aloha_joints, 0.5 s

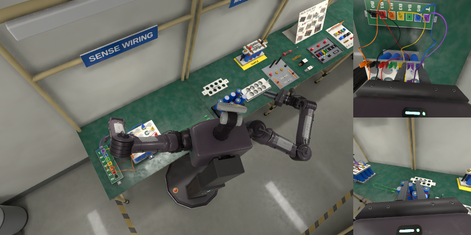R joints 111 128 -96 107 -64 52 -138, 347 -466 375, 66 67 -34, 71 -70 0, 18. L joints 14 127 -57 117 -40 17 32, 248 537 186, 1 -1 -100, 94 35 1, 30. Torso joints 751. Base. Camera -260 349 1560, 40 -14 -91, -19 -98 7
[0.241, 2.222, -0.992, 2.041, -0.690, 0.305, 0.555, 0.28, 1.932, 2.243, -1.669, 1.859, -1.121, 0.909, -2.411, 0.16, 0.751, 0.000, 0.000, 0.000]

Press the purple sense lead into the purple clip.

[0.282, 2.313, -0.962, 2.071, -0.729, 0.386, 0.558, 0.28, 1.932, 2.243, -1.669, 1.860, -1.121, 0.908, -2.411, 0.16, 0.751, 0.000, 0.000, 0.000]
